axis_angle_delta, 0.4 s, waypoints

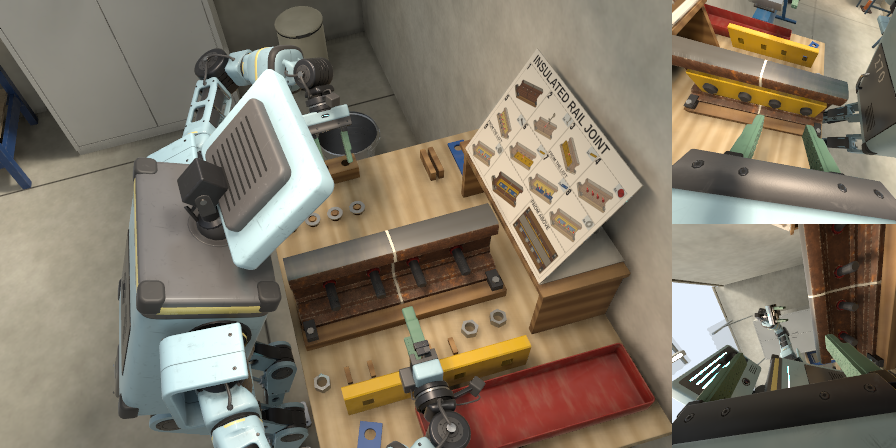R 417 -231 296, 0 100 0, 0 0 -100, 110. L 382 229 304, 1 -71 -70, -100 -2 1, 55. Base. Camera 280 -725 1316, 5 61 -79, 97 -23 -12

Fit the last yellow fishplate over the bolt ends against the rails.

right position: 0.0 -0.1 0.0; rotation: 0.97 -0.23 0.08 0.1
left position: 0.0 -0.1 0.0; rotation: 1.00 0.09 -0.01 0.1
base: 1.7 -5.9 0.1
